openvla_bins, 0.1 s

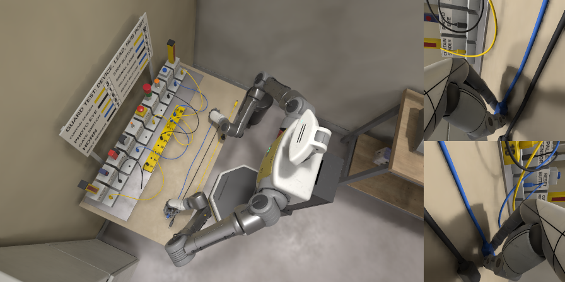R 36 -182 1731, 20 -38 90, -90 -44 1, 1, tips 16 38 134, 18 62 135, 7 47 71, -11 44 63. L -243 417 1493, -42 80 43, 88 48 -2, 1, tips 17 -38 133, 17 -63 135, 7 -48 75, -11 -44 66. Base. Camera 1580, 10 -33 -94

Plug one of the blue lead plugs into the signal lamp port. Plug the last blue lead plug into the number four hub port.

128 127 126 128 128 128 0 128 128 128 128 128 128 128 128 127 128 128 128 128 126 126 130 129 128 0 128 128 128 128 128 128 128 128 127 128 127 127 128 128 128
